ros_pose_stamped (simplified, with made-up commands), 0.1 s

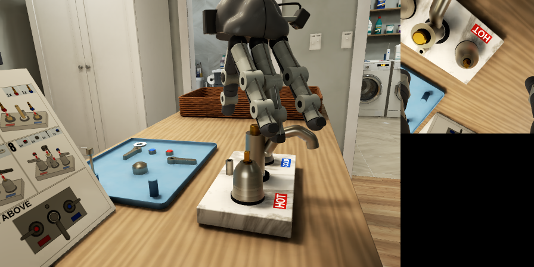R 450 115 1021, 0 0 -100, -65 76 0, 152, tips 0 -89 177, 30 125 157, 0 90 178, -30 125 157. Base. Camera 327 537 1117, 43 -86 -28, -90 -43 -5
pose: {position: {x: 0.4504, y: 0.1155, z: 1.0215}, orientation: {x: 0.347, y: -0.938, z: 0.002, w: 0.002}}
gripper: {position: 0.1523}
thumb: {thumb_x: 0.0000, thumb_y: -0.0891, thumb_z: 0.1773}
index: {index_x: 0.0303, index_y: 0.1246, index_z: 0.1570}
middle: {middle_x: 0.0000, middle_y: 0.0904, middle_z: 0.1784}
ring: {ring_x: -0.0303, ring_y: 0.1246, ring_z: 0.1571}
base: {forward: 0.0000, left: 0.0000, turn_left: 0.000}

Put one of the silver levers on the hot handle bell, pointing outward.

pose: {position: {x: 0.4504, y: 0.1155, z: 1.0214}, orientation: {x: 0.347, y: -0.938, z: 0.002, w: 0.002}}
thumb: {thumb_x: 0.0000, thumb_y: -0.0939, thumb_z: 0.1757}
index: {index_x: 0.0303, index_y: 0.1252, index_z: 0.1570}
middle: {middle_x: 0.0000, middle_y: 0.0910, middle_z: 0.1784}
ring: {ring_x: -0.0303, ring_y: 0.1246, ring_z: 0.1574}
base: {forward: 0.0001, left: 0.0000, turn_left: 0.000}
